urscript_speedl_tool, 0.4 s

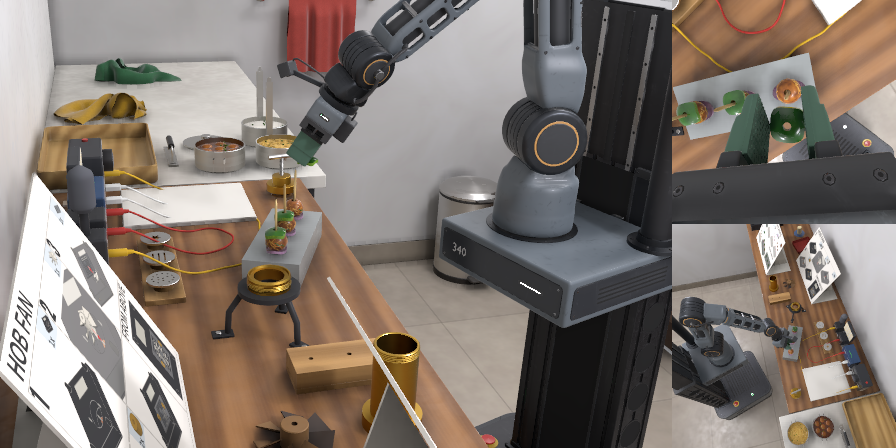R -44 408 1299, -53 84 11, 21 1 98, 30. Base. Camera 576, 1 38 92, 100 -3 0

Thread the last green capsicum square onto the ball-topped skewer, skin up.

speedl(in_tool([0.030, 0.000, 0.041, 0.07, 0.00, -0.12]), a=5)
rq_move(179)
set_base([0.000, 0.000, 0.000])
